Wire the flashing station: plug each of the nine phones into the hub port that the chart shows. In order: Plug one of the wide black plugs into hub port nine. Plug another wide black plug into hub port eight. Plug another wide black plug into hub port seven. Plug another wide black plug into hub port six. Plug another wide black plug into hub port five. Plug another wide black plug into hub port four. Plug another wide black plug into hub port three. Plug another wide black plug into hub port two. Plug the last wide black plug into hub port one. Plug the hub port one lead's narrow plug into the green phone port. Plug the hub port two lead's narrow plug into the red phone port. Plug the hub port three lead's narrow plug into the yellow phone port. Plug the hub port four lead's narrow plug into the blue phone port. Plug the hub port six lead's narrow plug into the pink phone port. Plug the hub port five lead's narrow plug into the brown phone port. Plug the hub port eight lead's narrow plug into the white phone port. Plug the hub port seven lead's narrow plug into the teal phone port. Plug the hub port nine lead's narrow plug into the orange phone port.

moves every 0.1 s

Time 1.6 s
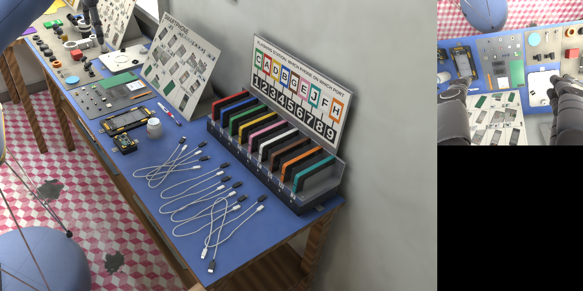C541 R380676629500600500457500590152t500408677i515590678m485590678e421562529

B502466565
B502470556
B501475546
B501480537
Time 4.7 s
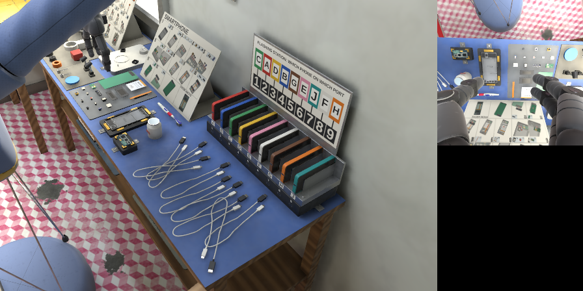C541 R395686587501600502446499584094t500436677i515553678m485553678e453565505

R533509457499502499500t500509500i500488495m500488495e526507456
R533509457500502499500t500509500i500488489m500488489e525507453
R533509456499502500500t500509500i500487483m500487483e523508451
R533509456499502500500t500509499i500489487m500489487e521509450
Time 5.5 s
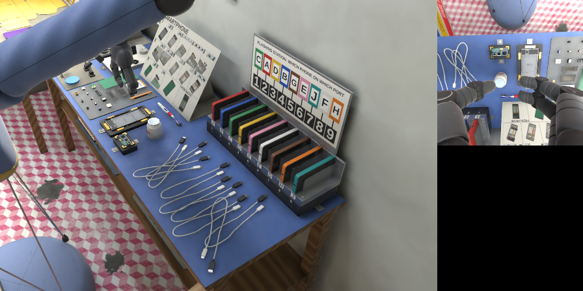C541 R425695551502600502451499587038t500463662i515524660m485524660e472572463

R534511458499502499500t500509494i500495500m500495500e511514448
R533511458499502499500t500507499i500498500m500498500e509516447
R533512460500502499500t500505500e507517446
R534512459500502499500t500505500e505518445
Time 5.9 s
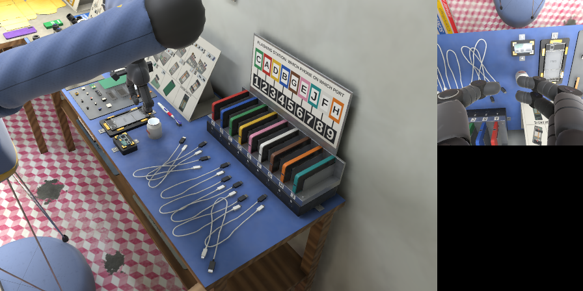C541 R440701533503600502454499589026t500472659i515521660m485521660e476578441

R535512459499502499500i500499500m500499500e503519446
R534513459499502499500t500506498i500496498m500496498e500519449
R533514460500502499500t500501500i500499500m500499500e498521448
R534513460500502499500t500505498i500496499m500496499e496521448
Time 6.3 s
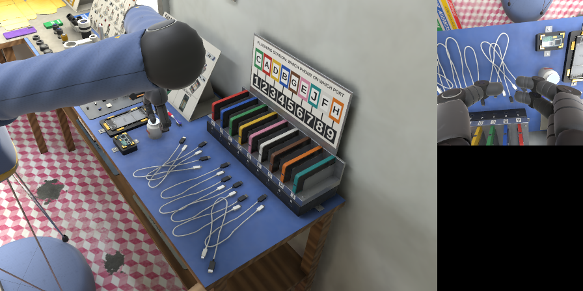C541 R453706518503600502456499590020t500476658i515519659m485519659e476586418

R534514460500502499500t500501501i500502501m500502501e494522450
R535514460500502499500e492522451
R535514459499502499500t500500501e491523453
R534514460499502499500e489521455
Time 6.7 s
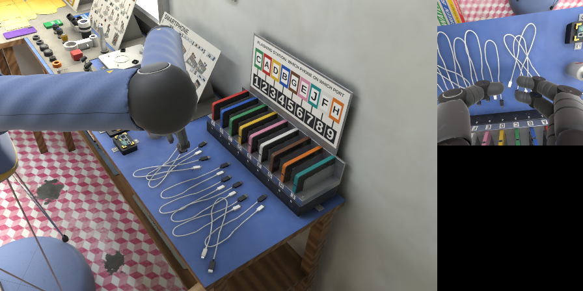C541 R470714499503600502459499591020t500478659i515520660m485520660e473595397

R534514460500502498500e487522456
R534513460500502498500e486522458
R534513460500502499500e486521463
R534514461499502499500e487520467
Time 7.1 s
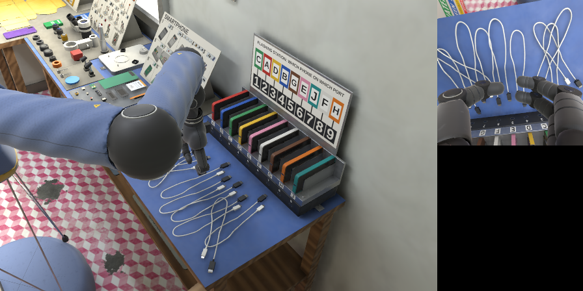C541 R484719484504600503461499592020t500478659i515520660m485520660e468603380

R533513462499502499500e487519470
R528512467499502499500e489516476
R521508474e491512481
R511503486500501498500e495508491
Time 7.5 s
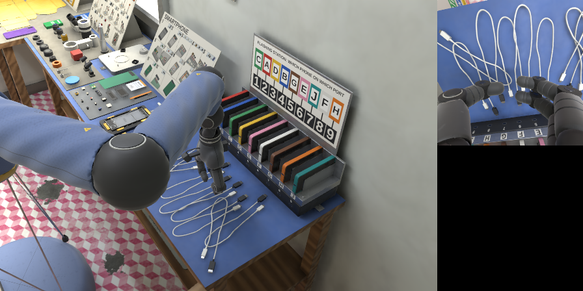C541 R496725470504600502463499593020t500478659i515520660m485520660e463609369

R503500496e498504497
hold
hold
R499498501500500500500
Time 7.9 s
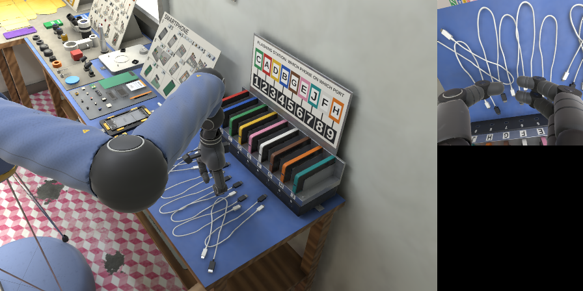C541 R497725469505600502464500593020t500478659i515520660m485520660e463610368

R499498500
R499496500
R498491500e500493500
R498482501e500484500
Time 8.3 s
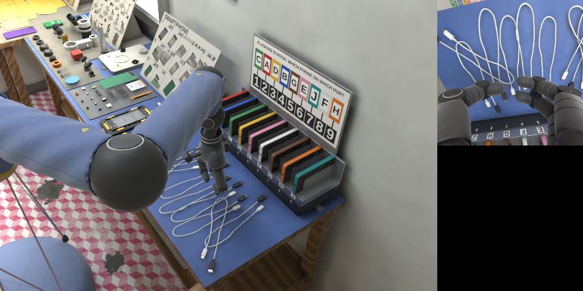C541 R497723469505600502464500593020t500478659i515520660m485521660e462609368

R499475501e500479500
R498471500e499480499
R499475500e500481499
R499477500e500481500
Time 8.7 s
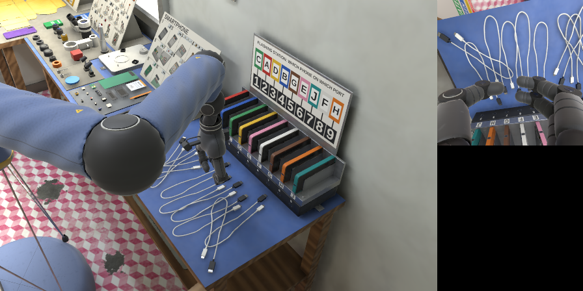C541 R497713469505600502464500593020t500478659i515520660m485521660e462600368

R499478501e500481500
R498479501e500483500
R499480500e500483500
R499482500e501483500
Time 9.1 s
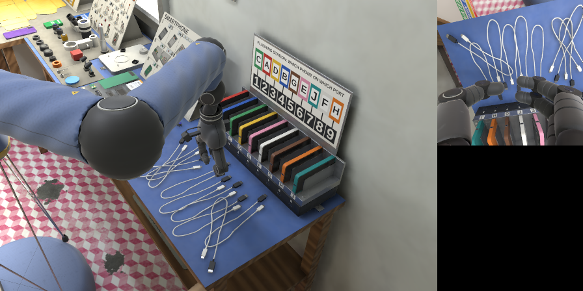C541 R497704469505600502464500593020t500478659i515520660m485521660e462591368

R499488500e501486501
hold
R498499500
hold
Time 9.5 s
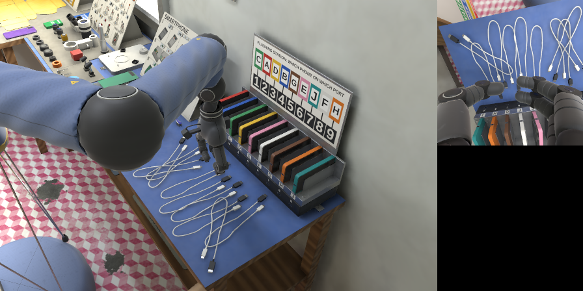C541 R497703469505600502464500593020t500478659i515520660m485521660e463587369

hold
R498498498500502500500
R498500486500513500500
R498503472500526500500
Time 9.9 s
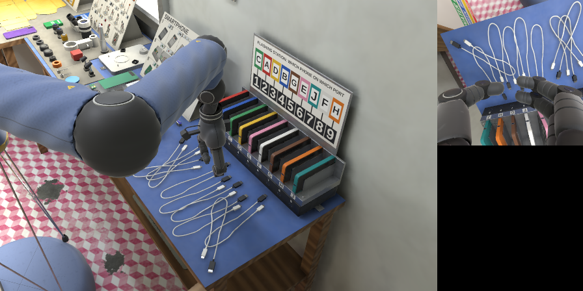C541 R497703465505600502476500597020t500478658i515521660m485521660e461588366

R499506461500536500500
R499506455499540500500
R499507454499542500500e478519471
R498507455499543500500e477519471
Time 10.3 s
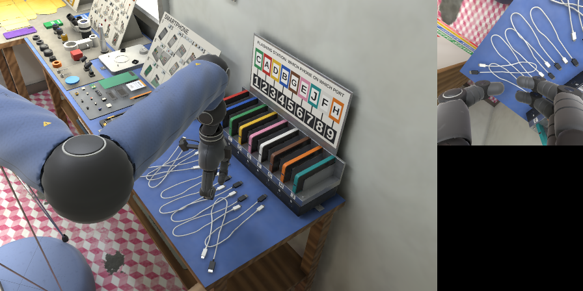C541 R498707446505600499533500594020t500478658i515521660m485521660e453597353

R499506457499543500500e477518473
R498506460499541500500
R499504472499530500500
R499502483499520500500
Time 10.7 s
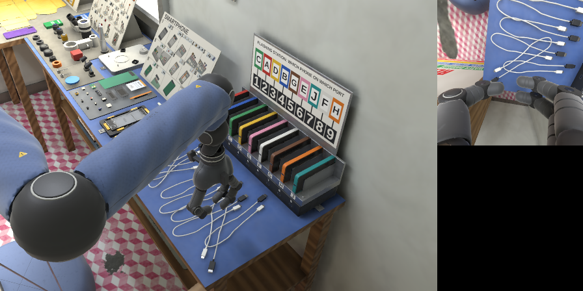C541 R498710432503600497575500566020t500478658i515521660m485521660e444604343

R499500489499514500500
R498501490499513500500
R498501489499513500500e494502495
R499501489500513500500
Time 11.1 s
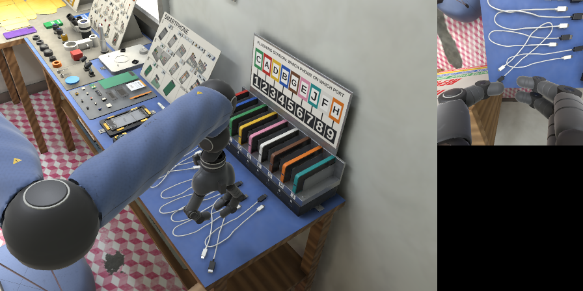C541 R498711427502600495587501549020t500478658i515521660m485521660e442606341

R499500489500513499500
R498502490499512500500
R499501494499509500500
R500499498500504500500
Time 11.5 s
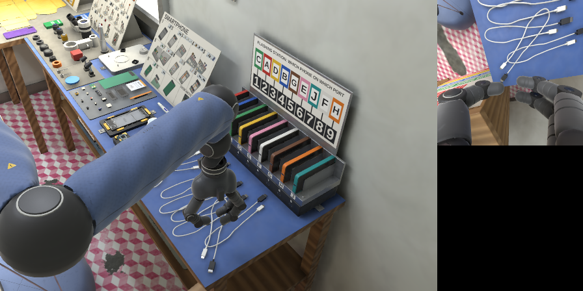C541 R498712424501600495593501536020t500478658i515521660m485521660e440607339

R499499500
hold
hold
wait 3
R498497502
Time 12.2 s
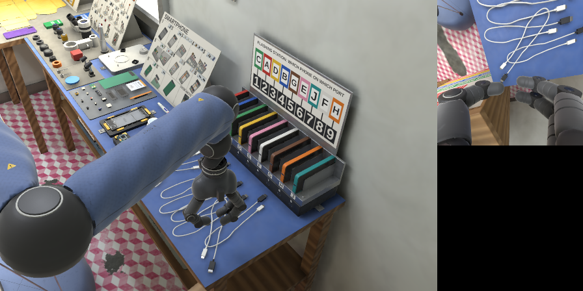C541 R498712424501600495593501536020t500478658i515521660m485521660e440607339

hold
hold
hold
R499509497500506500500
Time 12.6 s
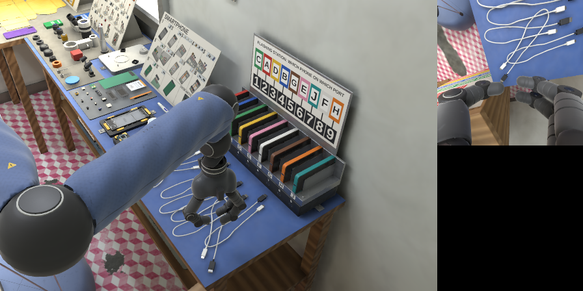C541 R498712424501600495594500535020t500478658i515521660m485521660e440607340

R499519495500512500500
R499525493500515500500
R500525493500516500500
R499526493500516499500
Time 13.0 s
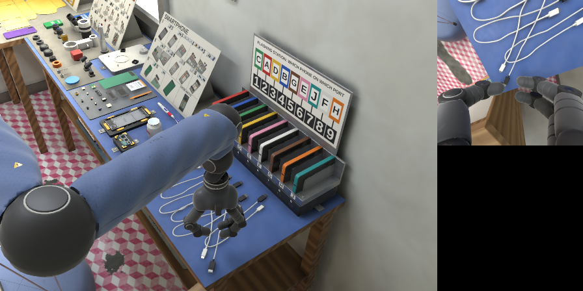C541 R498722421499600495599501516020t500478658i515521660m485521660e441608340

R499525493500516499500
R499525492500516499500
R499525493500516499500
R500522494501514499500
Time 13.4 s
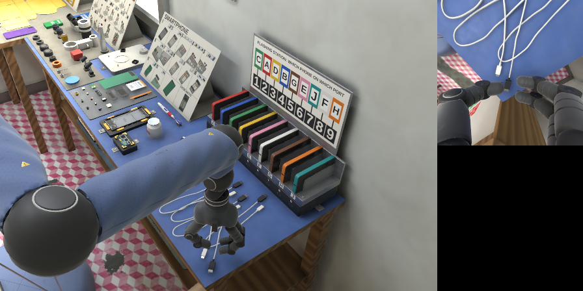C541 R498734418499600494599501490020t500478658i515521660m485521660e441609341

R499518495501512499500
R499510497500507499500
R499502499
hold
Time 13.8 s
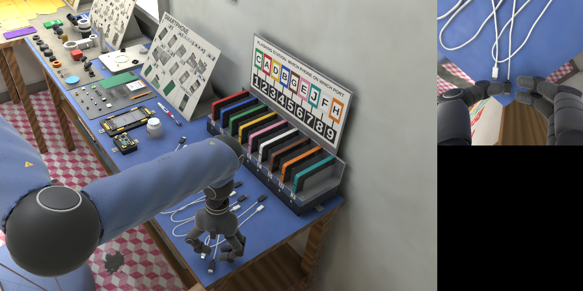C541 R498739416499600495598500481020t500478658i515521660m485521660e442609341

hold
R495507494502499500500
R492515488502498500500
R493515489
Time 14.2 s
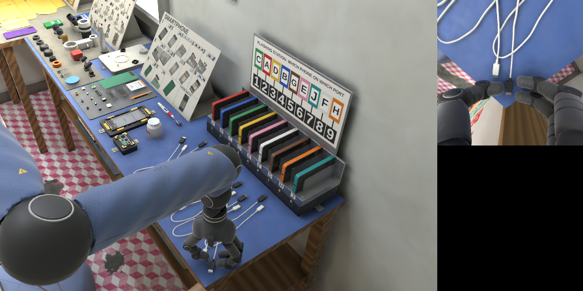C541 R497743413499600496599500483020t500478658i515521660m485521660e439611339

R497507497501499499500
R499502501
hold
hold
